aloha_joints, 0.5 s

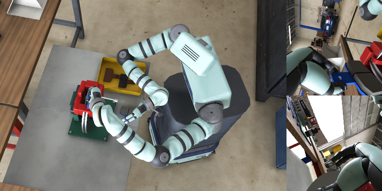R joints 85 20 -78 124 34 -128 114, 464 101 185, 72 5 -69, 60 46 66, 58, tips 13 4 105, 18 75 105, 4 75 105. L joints 103 50 -44 74 139 -79 -42, 621 38 399, 43 -37 -82, 28 92 -27, 11, tips 13 -23 105, 12 -56 105, 5 -38 53. Torso joints 140. Base. Camera 622 639 1628, -17 -41 -90, -97 24 7
[1.790, 0.880, -0.774, 1.299, 2.429, -1.377, -0.730, 0.13, 0.013, -0.023, 0.105, 0.012, -0.056, 0.105, 0.005, -0.038, 0.053, 1.487, 0.340, -1.353, 2.156, 0.593, -2.227, 1.981, 0.72, 0.013, 0.004, 0.105, 0.018, 0.075, 0.105, 0.004, 0.075, 0.105, 0.140, 0.000, 0.000, 0.000]

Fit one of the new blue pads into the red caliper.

[1.841, 0.678, -0.755, 1.021, 2.536, -1.493, -0.867, 0.00, 0.014, -0.043, 0.098, 0.016, -0.037, 0.098, 0.005, -0.038, 0.053, 1.499, 0.584, -1.237, 2.278, 1.008, -1.903, 1.683, 0.72, 0.013, 0.004, 0.105, 0.018, 0.075, 0.105, 0.004, 0.075, 0.105, 0.139, 0.000, 0.000, 0.000]
